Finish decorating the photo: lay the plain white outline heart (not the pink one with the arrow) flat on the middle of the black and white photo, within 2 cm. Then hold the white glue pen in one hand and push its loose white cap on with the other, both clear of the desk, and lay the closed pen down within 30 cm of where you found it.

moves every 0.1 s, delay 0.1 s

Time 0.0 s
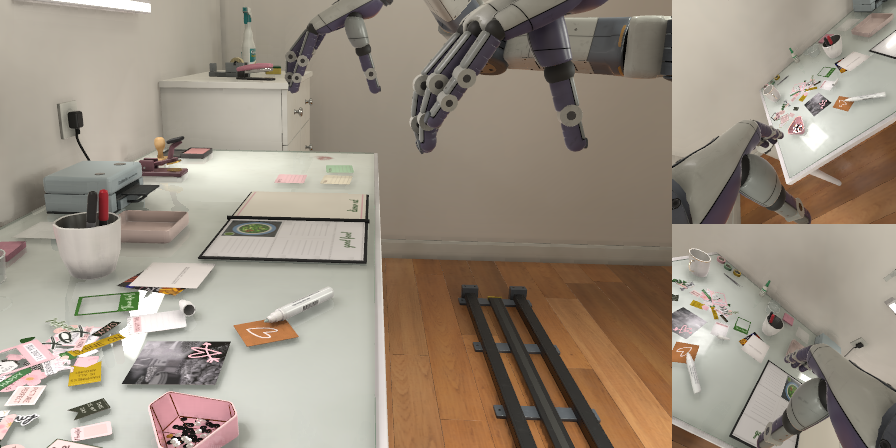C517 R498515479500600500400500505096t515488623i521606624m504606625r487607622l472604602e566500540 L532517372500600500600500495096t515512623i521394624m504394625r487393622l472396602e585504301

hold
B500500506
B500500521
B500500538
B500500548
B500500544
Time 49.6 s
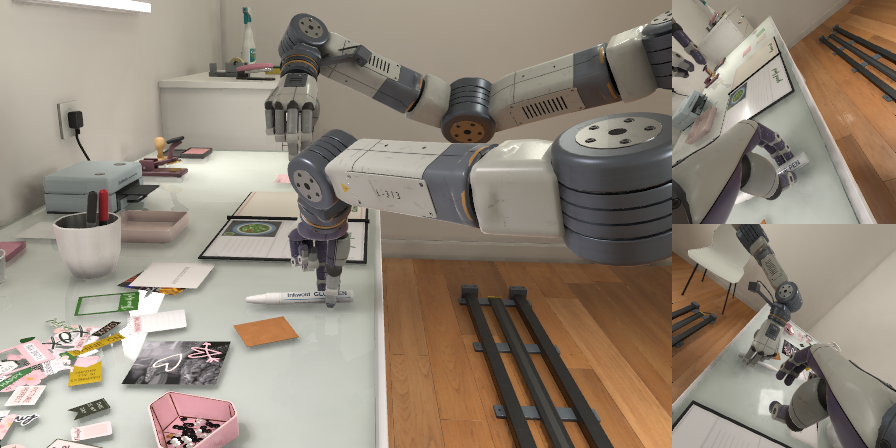C517 R486544486501598483491483402029t515525624i523569625m506569625r490540566l478539560e559530529 L497583447499600499512500401012t515467625i523440625m506440625r490457556l478458551e554526366

Lt500501500i500501500m500501500
Lt500502500i500498500m500498500
Lt500504500i500496500m500496500
Lt500510500i500489500m500490500r500501502l500501501
Lt500510499m500491500r500503503l501502505
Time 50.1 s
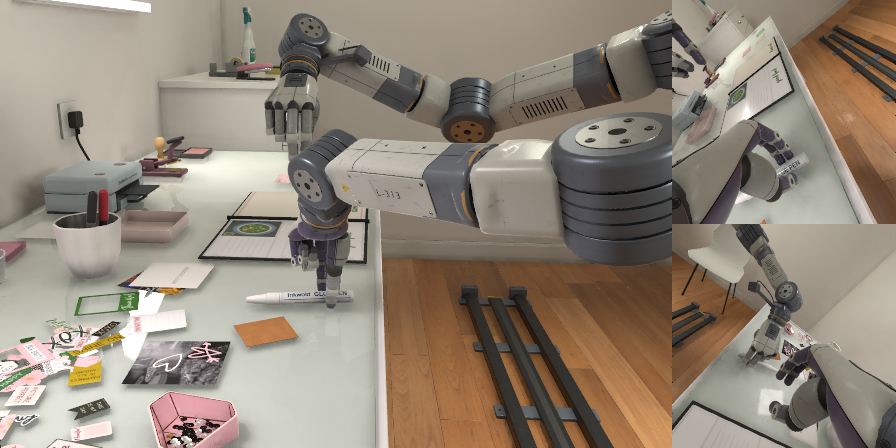C517 R486544486501598483491483402029t515525624i523569625m506569625r490540566l478539560e559530529 L497583447499600499512500401019t515470625i524437625m507437625r490457556l478458551e554526366

Lt500509499i500495500m500494500r500502506l500501503
Lt500503500r500501504l501502505
L500495500t500499500l500501504
L500485500t500497500r500500502
L501476496r500500502l500500502
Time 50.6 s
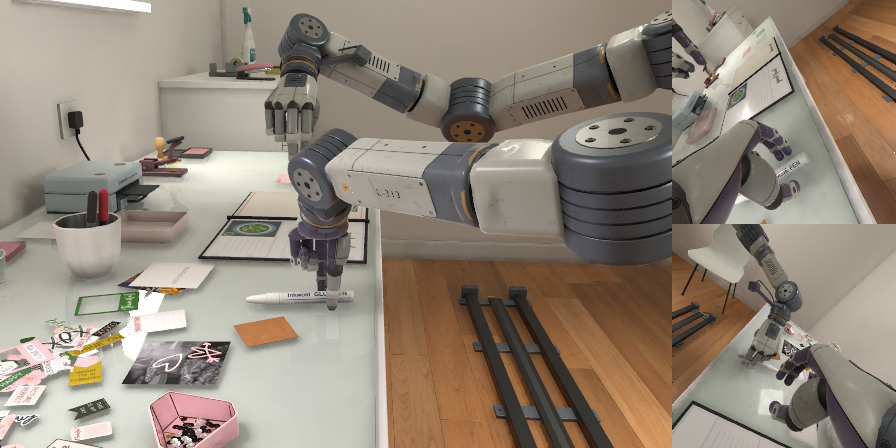C517 R486544486501598483491483402029t515525624i523569625m506569625r490540566l478539560e559530529 L497582447499600500512500401034t515479624i524430625m507429625r490460562l478461557e554526366

L503473489r500500502
L506473477r500500502l501500501
L510472466r500500502e504486461
L512472458r500500502e507485455
L513472455e511487454
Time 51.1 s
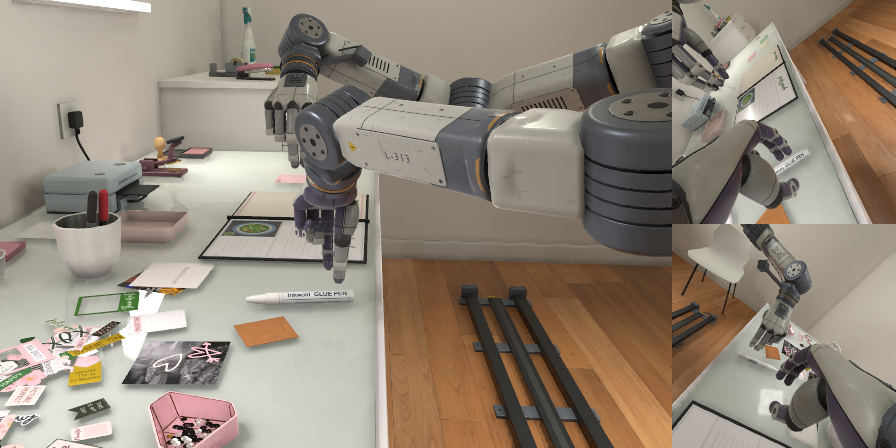C517 R486544487501598482491483402029t515525624i523569625m506569625r490540566l478539560e559530529 L500569437499600499512500401033t515477624i524430625m507429625r490460565l479461559e554520355

L513473457e512489459
L511474459500500499500e513488463
L510478465e512490470
L507483472e510491477
L505490483e507495486
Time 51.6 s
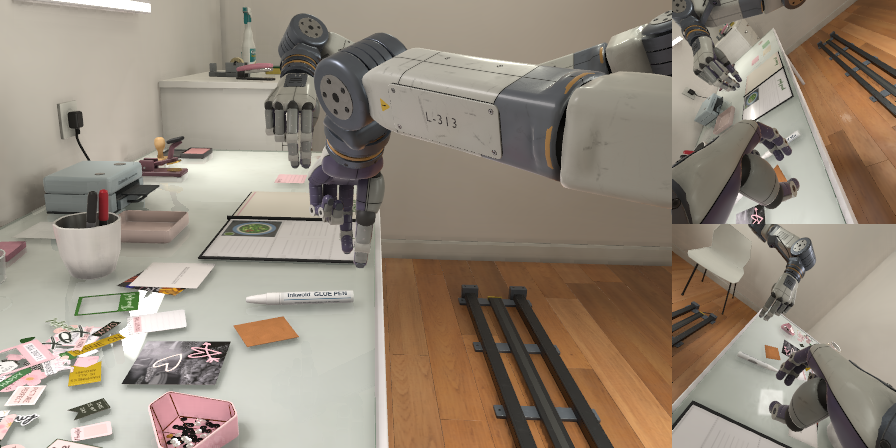C517 R486544486501598482491483402029t515525624i523569625m506569625r490540566l478539560e559530529 L506556418499600500512500401033t515477624i524430625m507429625r490460566l479461559e560514335

L502495492
hold
hold
hold
hold
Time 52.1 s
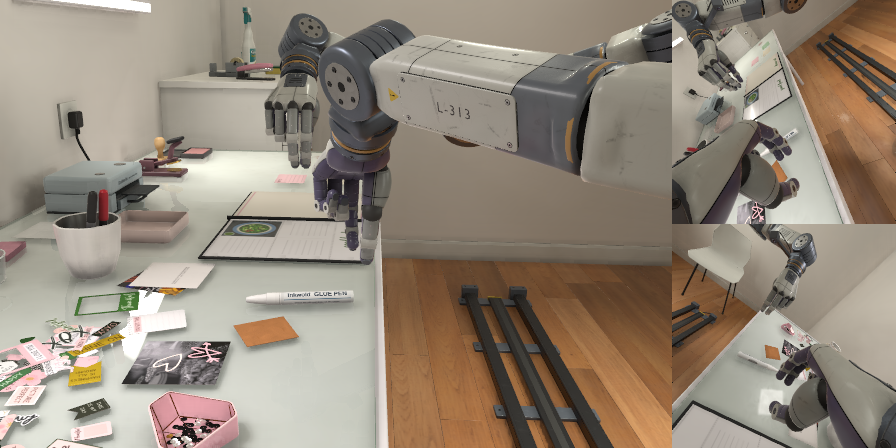C517 R486544486501598482491483402029t515525624i523569625m506569625r490540566l478539560e559530529 L507554414500600500512500401033t515477624i524430625m507429625r490460566l479461559e562513331

hold
hold
hold
hold
hold
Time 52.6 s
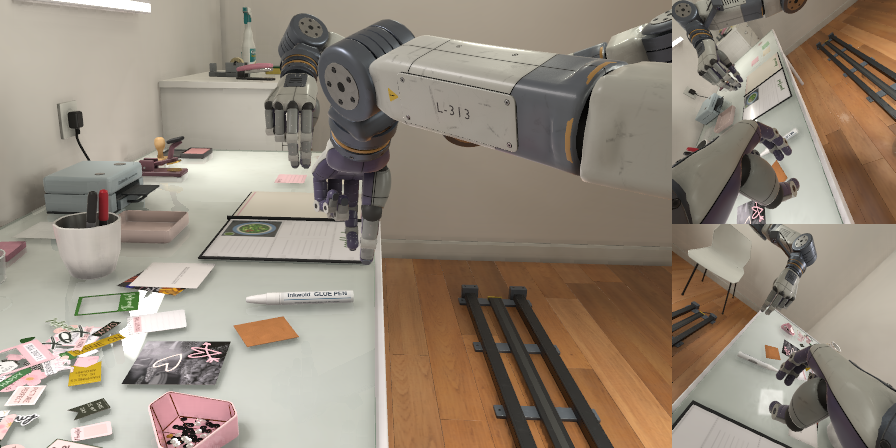C517 R486544486501598483491483402029t515525624i523569625m506569625r490540566l478539560e559530529 L507554414500600500512500401033t515477624i524430625m507429625r490460566l479461559e562513331

hold
hold
hold
hold
hold
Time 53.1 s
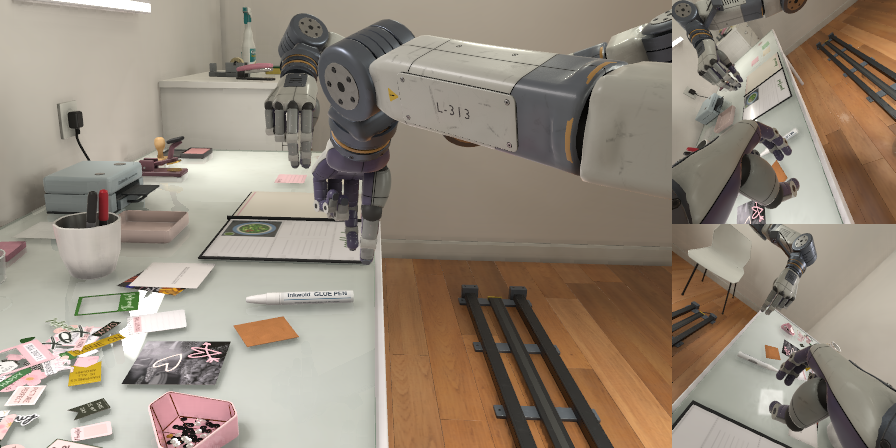C517 R486544486501598483491483402029t515525624i523569625m506569625r490540566l478539560e559530529 L507554414500600500512500401033t515477624i524430625m507429625r490460566l479461559e562513331

hold
hold
hold
hold
hold
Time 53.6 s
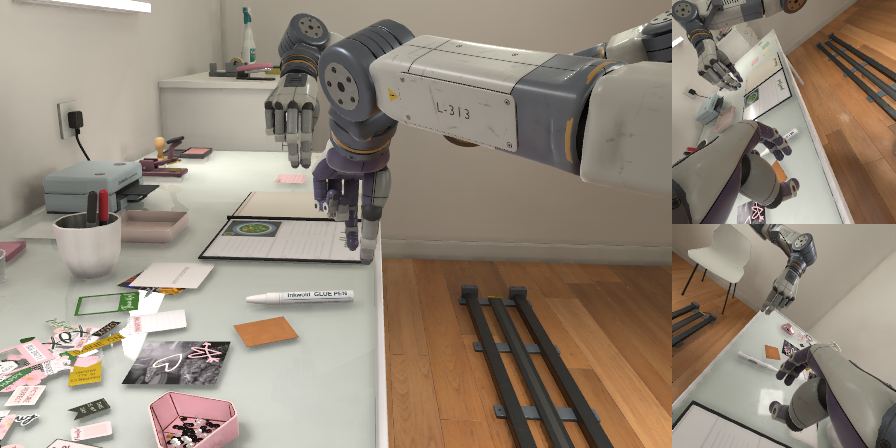C517 R486544486501598483491483402029t515525624i523569625m506569625r490540566l478539560e559530529 L507554414500600500512500401033t515477624i524430625m507429625r490460566l479461559e562513331

done
